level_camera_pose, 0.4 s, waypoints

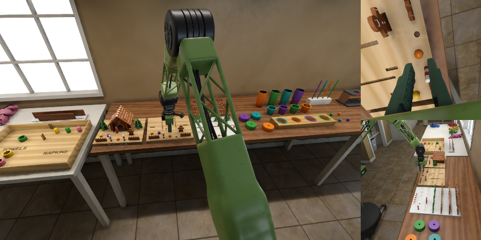R -68 688 810, 0 100 0, 11 0 -99, 24. Base. Camera 757, 0 60 80, 100 0 0
R483672452500600500511500401024 B500500500

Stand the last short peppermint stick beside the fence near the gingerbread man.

R519672460
